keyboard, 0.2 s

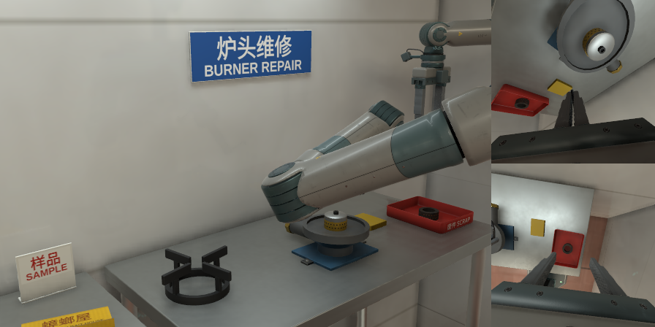R 544 271 1541, -1 100 0, 79 1 61, 84. L 300 410 1336, -7 81 58, -99 -10 2, 5. Base. Camera 559, 0 24 97, 100 2 0

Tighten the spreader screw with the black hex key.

L> a2 r9 s21 i4 q9 l13 x5
